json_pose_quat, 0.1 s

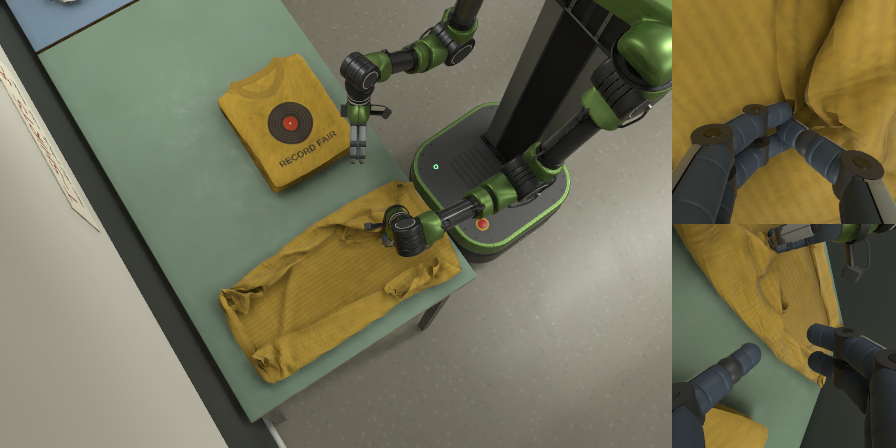R 535 -108 951, 49 66 -57, 34 46 82, 34, tips 0 -26 145, 12 25 146, -12 25 146. L 570 89 822, 11 -6 -99, -51 -86 0, 0, tips 0 3 145, 12 -3 148, -12 0 146. Base. Camera 987 468 2715, -16 -25 -96, -82 58 -1
{"right": {"position": [0.535, -0.108, 0.951], "rotation": [0.147, 0.279, 0.842, 0.438], "gripper": 0.034, "thumb": [0.000, -0.026, 0.145], "index": [0.012, 0.025, 0.146], "middle": [-0.012, 0.025, 0.146]}, "left": {"position": [0.570, 0.089, 0.822], "rotation": [0.017, 0.962, -0.265, 0.060], "gripper": 0.000, "thumb": [0.000, 0.003, 0.145], "index": [0.012, -0.003, 0.148], "middle": [-0.012, 0.000, 0.146]}, "base": [0.000, 0.000, 0.000]}

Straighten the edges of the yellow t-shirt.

{"right": {"index": [0.012, 0.025, 0.147], "middle": [-0.012, 0.025, 0.147]}, "left": {"position": [0.572, 0.092, 0.835], "rotation": [0.018, 0.962, -0.260, 0.075], "thumb": [0.000, -0.019, 0.131], "index": [0.012, 0.018, 0.136], "middle": [-0.012, 0.016, 0.137]}}
